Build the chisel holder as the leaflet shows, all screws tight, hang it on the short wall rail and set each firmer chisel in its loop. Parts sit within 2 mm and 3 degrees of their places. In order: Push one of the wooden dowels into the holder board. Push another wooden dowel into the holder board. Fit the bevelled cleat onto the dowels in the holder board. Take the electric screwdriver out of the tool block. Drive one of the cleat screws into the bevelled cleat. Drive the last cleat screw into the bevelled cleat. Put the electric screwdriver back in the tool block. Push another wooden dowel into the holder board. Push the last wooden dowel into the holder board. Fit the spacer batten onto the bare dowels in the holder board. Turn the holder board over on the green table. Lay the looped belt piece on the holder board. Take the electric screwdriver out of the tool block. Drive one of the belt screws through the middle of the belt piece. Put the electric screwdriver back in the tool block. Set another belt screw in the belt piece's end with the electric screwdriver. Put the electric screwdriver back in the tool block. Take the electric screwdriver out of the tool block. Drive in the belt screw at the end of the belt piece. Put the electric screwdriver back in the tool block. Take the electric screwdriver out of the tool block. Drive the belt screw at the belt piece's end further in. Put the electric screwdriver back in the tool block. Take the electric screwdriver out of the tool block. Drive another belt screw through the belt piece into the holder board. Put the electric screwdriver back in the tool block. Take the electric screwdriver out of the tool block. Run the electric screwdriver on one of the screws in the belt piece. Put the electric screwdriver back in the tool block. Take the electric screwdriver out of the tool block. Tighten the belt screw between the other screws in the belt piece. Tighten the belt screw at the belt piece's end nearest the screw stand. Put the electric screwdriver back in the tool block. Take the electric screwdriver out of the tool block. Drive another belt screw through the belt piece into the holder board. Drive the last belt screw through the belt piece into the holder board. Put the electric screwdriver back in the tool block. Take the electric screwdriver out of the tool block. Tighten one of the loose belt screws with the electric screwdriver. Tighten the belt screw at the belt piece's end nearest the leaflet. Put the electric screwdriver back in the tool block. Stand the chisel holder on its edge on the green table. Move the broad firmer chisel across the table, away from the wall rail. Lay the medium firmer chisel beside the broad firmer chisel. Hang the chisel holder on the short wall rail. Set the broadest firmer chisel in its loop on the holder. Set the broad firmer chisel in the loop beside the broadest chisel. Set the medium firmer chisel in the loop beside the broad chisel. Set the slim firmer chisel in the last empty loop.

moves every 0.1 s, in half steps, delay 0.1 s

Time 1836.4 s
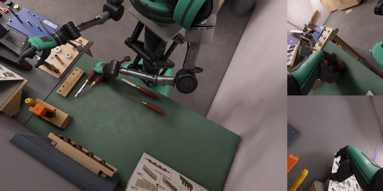C570 R395652337438546437468411467037t515512624i515582625m506544574r490540566l479539560e469686445 L456721360488599488570500428021t515472624i524437625m507436625r490460559l479460553e559670330

L498446500r500499498l500499498
L500438500
L500442500
L500462500r500498499
hold
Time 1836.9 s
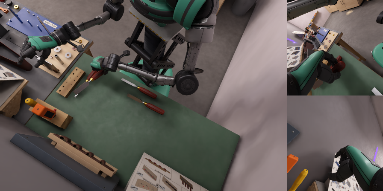C570 R395652337438546437468411467037t515512624i515582625m506544574r490540566l479539560e469686445 L456707360487599488570500428021t515472624i524437625m507436625r490459556l478459551e558667327

L500498500
hold
L500498500
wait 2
R516494477497486495500e461492509 L498480481509490506500
R529488453496470491500e429482514 L494464464518478512500
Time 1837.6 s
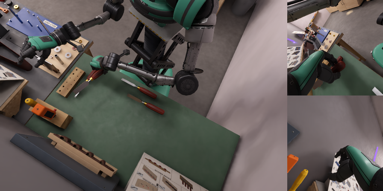C570 R395652337438546437468411467037t515512624i515582625m506544574r490540566l479539560e469686445 L456707360488599488570500428021t515472624i524437625m507436625r490457556l478459551e557666326

R534484442496464491500e418474508 L492458453521472515500
R536484441496464489500e421470502 L494460455523472516500
R538484441494464488500 L494456455523474516500
R538484441494462488500 L494456455523474516500
R538484441494462488500 L494456455521472515500
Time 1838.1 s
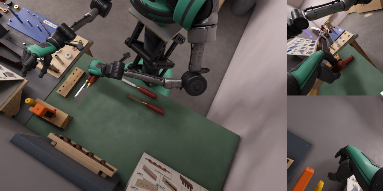C570 R405649322463547420470412462037t515512624i515582625m506544574r490540566l479539560e451680446 L454697350477597503582521448021t515472624i524437625m507436625r490457556l478459551e566666325

R538484441496462489500 L493460457521472515500
R538484441496464489500 L493460457523474516500
R533486446496466489500 L494458455523474516500
R520490466496478493500 L496458456523472516500
L495458458521472515500t503473490i498513496
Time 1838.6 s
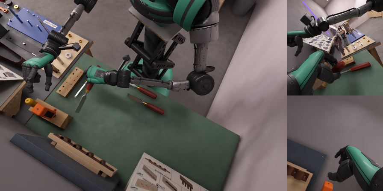C570 R416646307494546411475413457037t515512624i515582625m506544574r490540566l479539560e434667441 L451685339462591515588541475021t515472624i524437625m507436625r490457556l478459551e573665326

L495460460521474515500
L493458459521474515500
L493458457523472516500
L493458457523472516500
L493460457521472515500
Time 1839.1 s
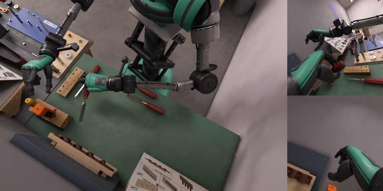C570 R417645305498545411475413457037t515512624i515582625m506544574r490540566l479539560e432665440 L449674328445581522584555507021t515472624i524436626m507436625r490457556l478459551e577667328

L493460459521472515500
L493458459523474516500
L493458461523474516500
L493460459521472515500
L495462460521472515500
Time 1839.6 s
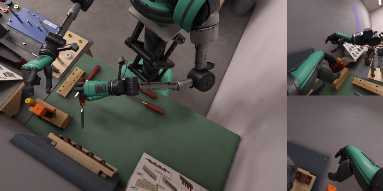C570 R417645305498545411475413457037t515512624i515582625m506544574r490540566l479539560e432665440 L447663317430568522570560538021t515472624i523436626m507436625r490457556l478459551e576671333

L493460459521472515500
L493460461524472514500
L493458461524472514500
L491458461521472515500
L491460461521472515500
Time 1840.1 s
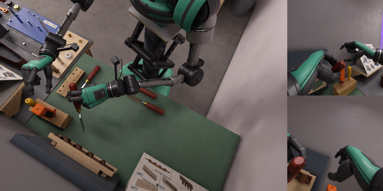C570 R417645305498545411475413457037t515512624i515582625m506544574r490540566l479539560e432665440 L444652306417553516549557566021t515472624i523436626m507436625r490457556l478459551e566679343

L493460461521472515500e440514536
L493460461522472513500e450504521
L493460461522472513500e455498510
L491458461523472516500e454494504
L490458463523472516500e454492502
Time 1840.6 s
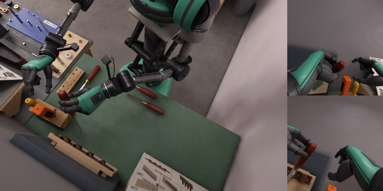C570 R417645305498545411475413457037t515512624i515582625m506544574r490540566l479539560e432665440 L442642295408540504524546585021t515472624i523436626m507436625r490457556l478459551e552682351

L490456463521472515500e453488497
L492456463521472515500e454484494
L492458465523474516500e454480487
L490456465524474514500e455476481
L490456463522472513500e456470476
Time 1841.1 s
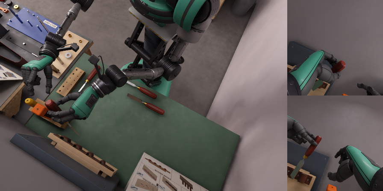C570 R417645305498545411475413457037t515512624i515582625m506544574r490540566l479539560e432665440 L439631284405528488496529596021t515472624i523436626m507436625r490457556l478459551e541679349

L491456461521472515500e459466472
L490458463523472516500e461462466
L488462462523474516500e466458461
L482482453518478512500e479456456
L478502446511484507500e492460455
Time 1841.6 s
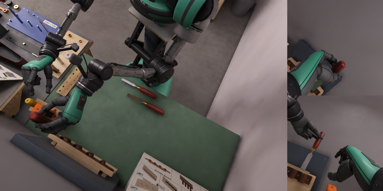C570 R417645305498545411475413457037t515512624i515582625m506544574r490540566l479539560e432665440 L436620273407519470470506595021t515472624i523436626m507436625r490457556l478459551e530670341

L484508461505492503500e499474471
L495504485
R502498500
hold
hold
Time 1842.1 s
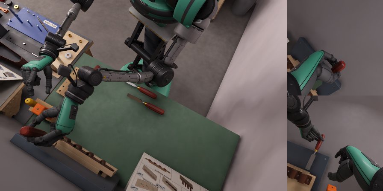C570 R417645305498545411475413457037t515512624i515582625m506544574r490540566l479539560e432665440 L433620265408518464463500593021t515472624i523436626m507436625r490457556l478459551e529664335

hold
hold
L500514500500516498500e527502482
L500528498503528497500e546504472
L503522497502522499500
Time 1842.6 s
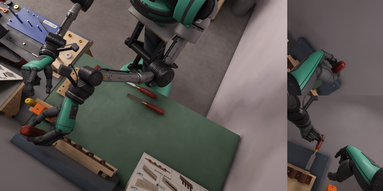C570 R417645305498545411475413457037t515512624i515582625m506544574r490540566l479539560e432665440 L433621266407518468467500594021t515472624i523436626m507436625r490457556l478459551e531664334

hold
L500500502
hold
hold
hold
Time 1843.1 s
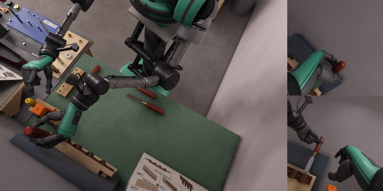C570 R417645305498545411475413457037t515512624i515582625m506544574r490540566l479539560e432665440 L433624266405519477476499597021t515472624i523436626m507436625r490457556l478459551e535665332

hold
L502504500
L502510500
L502512500
L502512500
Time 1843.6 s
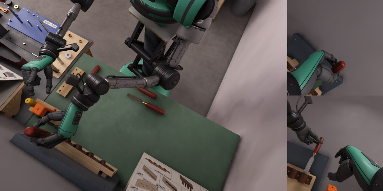C570 R417645305498545411475413457037t515512624i515582625m506544574r490540566l479539560e432665440 L433626266405519477476499597021t515472624i523436626m507436625r490457556l478459551e536665332

L502512500
L502512500
Lt503477492i498514496m499512496
hold
Lt501489496i499508497
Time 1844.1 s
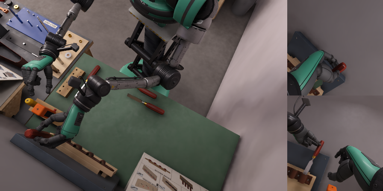C570 R417645305498545411475413457037t515512624i515582625m506544574r490540566l478539560e432665440 L433629266405519477476499597000t516457620i522445623m506443622r490457556l478459551e537667333

Lt499513506i502497502m500495504r500503510l501502509
L500500500t499509506i502500502m500498504
Lt499506504i501501501m500500503
Lt499497501i500505500m500504500
Lt500494500i500505500m500505500
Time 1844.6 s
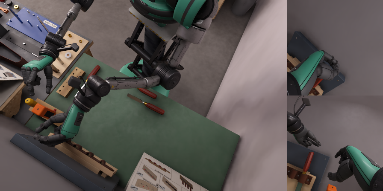C570 R417645305498545411475413457037t515512624i515582625m506544574r490540566l478539560e432665440 L433629266405519477476499597003t515462625i524445626m506444626r490460565l479461559e537667333

Lt500496498i499502499m500501499
Lt500504499i500494500m500494500
Lt500517500i501482500m500484500
Lt500525501i501477501m500479501
Lt500521500i500481500m500481500
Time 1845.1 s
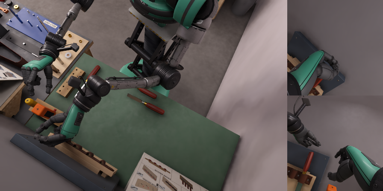C570 R417645305498545411475413457037t515512624i515582625m506544574r490540566l478539560e432665440 L433629266405519477476499597008t515464624i524441626m506440625r490460566l479461560e537667333

hold
Lt500504500
hold
hold
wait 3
L515510489506494510500
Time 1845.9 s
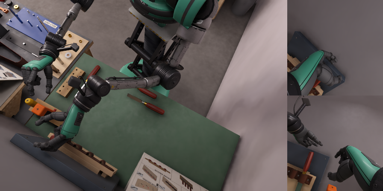C570 R417645305498545411475413457037t515512624i515582625m506544574r490540566l478539560e432665440 L433629266405519477476499597048t515485625i524422626m506422625r490460566l479461560e537667333

L529518480512488519500e519514508
L529528482512488519500e526514502
L519532488509492514500e521514507
L505544497e511516515
L498546501e508516518
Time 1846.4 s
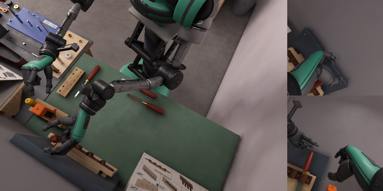C570 R417645305498545411475413457037t515512624i515582625m506544574r490540566l478539560e432665440 L438634262405510471470489595048t515485625i524422626m506422625r490460566l479461560e541670335

L495552505e506516518
L495550505e504516517
L492548506e504514517
L494548507e510508509
L495548505e516504500
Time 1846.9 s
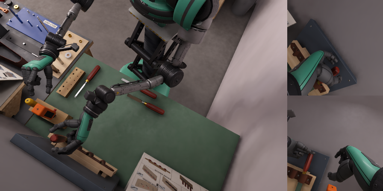C570 R417645305498545411475413457037t515512624i515582625m506544574r490540566l478539560e432665440 L437646263405509471470488595048t515485625i524422626m506422625r490460566l479461560e542674339

L495544503e512504501
L495528503e503504505
Le501502504
L500500502
hold
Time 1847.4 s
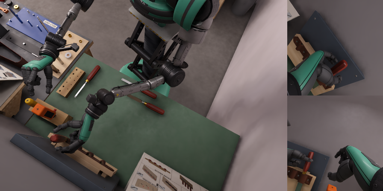C570 R417645305498545411475413457037t515512624i515582625m506544574r490540566l478539560e432665440 L436655264405509471470488595048t515485625i524422626m506422625r490460566l479461560e544675340

hold
hold
hold
L498498500
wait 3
Lt500493500i500506500m500505500
hold
Lt500494500i500506500m500505500
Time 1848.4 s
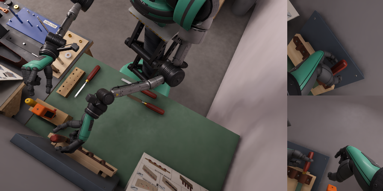C570 R417645305498545411475413457037t515512624i515582625m506544574r490540566l478539560e432665440 L436655264405509471470488595045t515483625i524423626m506423625r490460566l479461560e544675340

Lt500495500i500506500m500505500
Lt500496500i500506500m500505500
Lt500496500i500506500m500505500
Lt500495500i500506500m500505500
Lt500495500i500506500m500505500
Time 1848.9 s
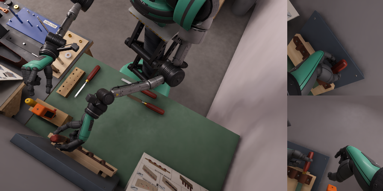C570 R417645305498545411475413457037t515512624i515582625m506544574r490540566l478539560e432665440 L436655264405509471470488595027t515475625i524434626m506431625r490460566l479461560e544675340

Lt500494500i500507500m500505500
Lt500493499i499508499m500505500
Lt500492499i499509499m500506500
Lt500496499i499509499m500506499
Li500507499m500506499
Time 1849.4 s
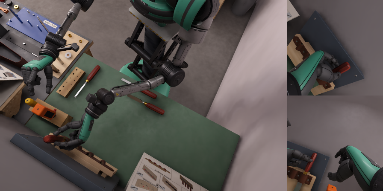C570 R417645305498545411476413457037t515512624i515582625m506544574r490540566l478539560e432665440 L436655264405509471470488595015t515471625i524442626m506438626r490460566l479461560e544675340

Li500505500m500505500
Lm500505500
Lm500505500
Lt500497500i499503499m500501500
Lt501487497i498506498m500503498r500499499l500500498
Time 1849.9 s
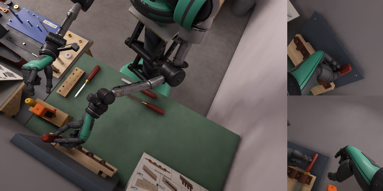C570 R417645305498545411476413457037t515512624i515582625m506544574r490540566l478539560e432665440 L436655264405509471470488595007t515470625i524449626m506447625r490460566l479461560e545675340

Lt501488497m500503498r500500497
Lt501490497i499504498m500503498l500500497
Lt501496499i500501499m500501500r500500497
Lr500499498l501500498
Lt500498500m500501500
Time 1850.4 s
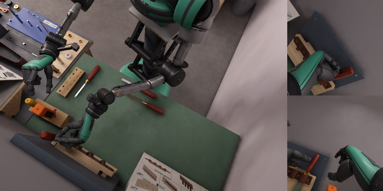C570 R417645305498545411475413457037t515512624i515582625m506544574r490540566l478539560e432665440 L436655264405509471470488595000t515460622i523453624m506450623r490460563l478461557e544675340

Lt499501502i501497501m500499501r500500504l500500503
Lm500499502
Lt500500502
Lt500497500
Lt501495498i499503499m500503498
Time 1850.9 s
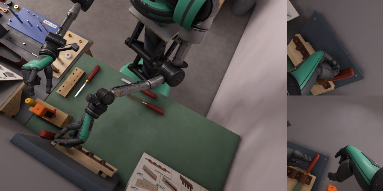C570 R417645305498545411476413457037t515512624i515582625m506544574r490540566l478539560e432665440 L436655264405509471470488595000t515461624i524449625m506449626r490460566l478461559e544675340

L501500502500498500500t501492497i498505499m500504498r500500499l500500499
L510496510499492496500t500501499i500497500m500496499
L516494520498484489500t500517501i502483501m501481501r499500500l501500500
L509492523496476483500t500527501i501473500m501477501r500500501e487498505
L495492521495472478500t500524501i501476500m500476501r500500501l500500501e475486492
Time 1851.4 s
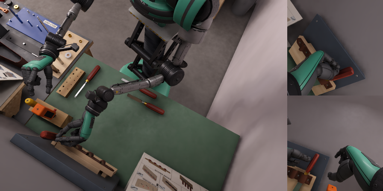C570 R417645305498545411475413457037t515512624i515582625m506544574r490540566l479539560e432665440 L438655265407513465464489593003t515463624i524446627m506443625r490460565l479461559e544676342

L487492520495472476500i499484499m499486500e464478486
L485496521495470478500i499494499e458474486
L487494522495470478500e456470486
L487492520495470478500e452466487
L484494515497472479500e445466498
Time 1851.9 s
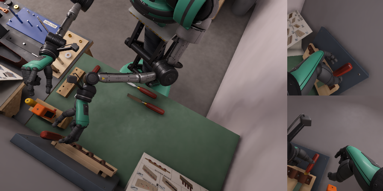C570 R417645305498545411475413457037t515512624i515582625m506544574r490540566l479539560e432665440 L436654270423527442441503580051t515486625i524420626m506420626r490460566l478461559e535670339

L480498508496476481500
L477506495497484487500
L474512480
L474514469
L476514470
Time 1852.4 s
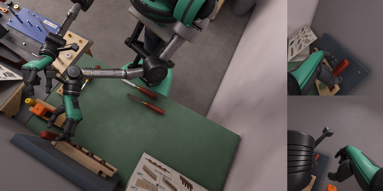C570 R417645305498545411475413457037t515512624i515582625m506544574r490540566l479539560e432665440 L431655270439534429429514569052t515487625i524420626m506420626r490460566l478461559e522662340

L486508482
hold
L500498500
hold
hold
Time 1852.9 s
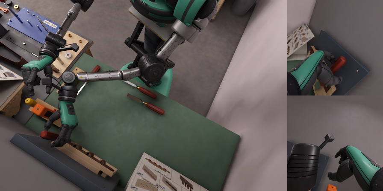C570 R417645305498545411475413457037t515512624i515582625m506544574r490540566l479539560e432665440 L428657266438534429429514569052t515487625i524420626m506420626r490460566l478461559e519659339

hold
Lt500493500i500505500m500506500
hold
Lt500493500i500505500m500506500
Lt500495500i500506500m500506500
Lt500495500i500506500m500506500
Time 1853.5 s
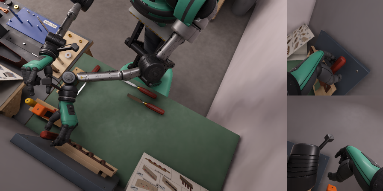C570 R417645305498545411475413457037t515512624i515582625m506544574r490540566l479539560e432665440 L428657266438534429429514569038t515479625i524426626m506426626r490460566l478461559e519659339

Lt500495500i500506500m500506500
Lt500495500i500506500m500506500
Lt500495500i500506500m500506500
Lt500494500i500506500m500506500
Lt500494500i500506500m500506500
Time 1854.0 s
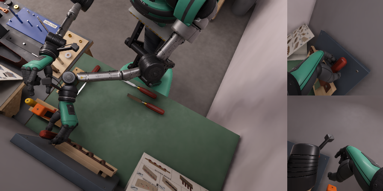C570 R417645305498545411475413457037t515512624i515582625m506544574r490540566l478539560e432665440 L428657266438534429429514569021t515472625i524436626m506436626r490460566l478461560e519659339

Lt500493499i500506500m500507499
Lt500492499i500506500m500508499
Lt500492499i500507499m500508498
Li500508499m500508498
Lt500496499
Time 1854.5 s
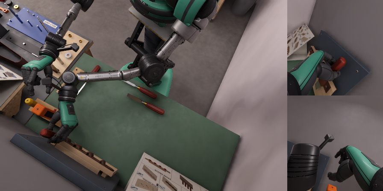C570 R417645305498545411475413457037t515512624i515582625m506544574r490540566l478539560e432665440 L428657265438534429429514569011t515468626i525443626m507442627r490460566l478461560e519659339

Lt500487496i498506498m499507497r500500499l501500499
Lt501479493i497509496m499510495r500500497l501500497
Lt502474491i497511495m499512494
L502496500r500500497l501500497
L506492501501498502500r500500497
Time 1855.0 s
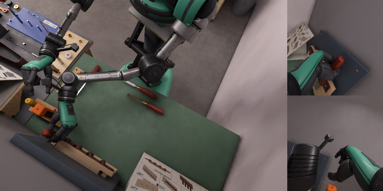C570 R416645305498545411475413457037t515512624i515582625m506544574r490540566l478539560e432665440 L427657265438534429429514569000t516459623i524444625m507447626r490460564l479461557e519659339

L512492501504496507500t501485494r500500497l501499498
L516494500508494510500r500500497l500500498
L516496502508494510500m499506496r500500497l500500498
L514494503507494512500r500500497l500500498
L514496503509494512500t497493498r499499498l500499498
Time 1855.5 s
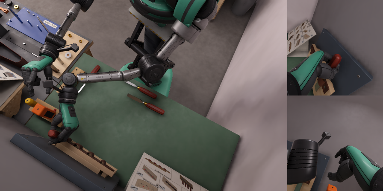C570 R417645305498545411475413457037t515512624i515582625m506544574r490540566l478539560e432665440 L429657264438533429426505567000t520451619i525443626m506452623r491460559l478460554e519660339

L509496504508496508500
L507496506505498503500r499499499l500499499
Lr500499499l500499499
Lt498494498r500499499
Lr500498499
